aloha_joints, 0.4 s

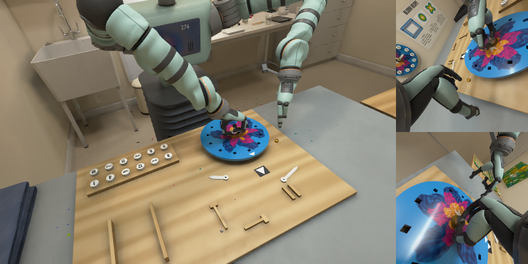R joints 122 29 -130 101 7 2 106, 464 39 40, 0 0 -100, 25 97 0, 8, tips 13 23 91, 15 52 91, 5 37 57. L joints 101 77 -109 120 69 -31 51, 490 191 69, 0 0 -100, -77 64 0, 48, tips 13 2 103, 12 -80 105, 5 -37 62. Torso joints 200. Base. Camera 914 -239 480, -74 25 -62, 40 91 -10
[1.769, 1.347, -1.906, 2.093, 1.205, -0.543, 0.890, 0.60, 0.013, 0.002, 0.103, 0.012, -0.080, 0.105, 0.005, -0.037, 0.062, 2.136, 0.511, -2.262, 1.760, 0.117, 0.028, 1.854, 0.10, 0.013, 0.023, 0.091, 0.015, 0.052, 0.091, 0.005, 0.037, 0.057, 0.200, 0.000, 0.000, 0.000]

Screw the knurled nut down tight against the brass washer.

[1.764, 1.342, -1.906, 2.087, 1.203, -0.540, 0.888, 0.59, 0.013, 0.002, 0.104, 0.013, -0.080, 0.105, 0.005, -0.036, 0.062, 2.246, 0.345, -2.251, 1.920, 0.936, -0.771, 2.429, 0.00, 0.015, 0.031, 0.088, 0.016, 0.046, 0.089, 0.005, 0.037, 0.055, 0.201, 0.000, 0.000, 0.000]
